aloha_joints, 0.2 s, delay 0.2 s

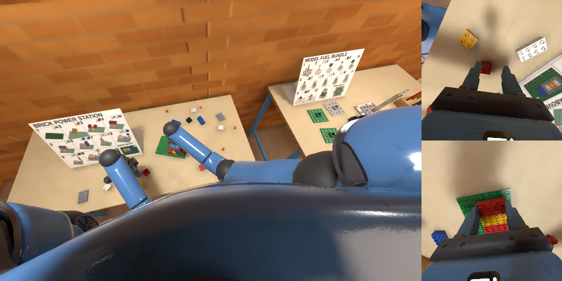R joints -40 21 76 0 -97 -28, 450 93 782, 0 0 -100, -92 38 0, 57. L joints 24 -8 116 0 -108 -83, 356 340 807, 0 0 -100, 86 52 0, 47. Torso joints 667. Base. Camera 90 -13 1571, 42 -9 -90, -22 -98 0
[0.425, -0.131, 2.019, 0.001, -1.885, -1.451, 0.49, -0.694, 0.362, 1.327, 0.002, -1.693, -0.484, 0.60, 0.667, 0.000, 0.000, 0.000]

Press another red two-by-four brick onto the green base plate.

[0.425, -0.126, 2.011, 0.001, -1.885, -1.451, 0.49, -0.694, 0.368, 1.277, 0.002, -1.650, -0.484, 0.50, 0.666, 0.000, 0.000, 0.000]
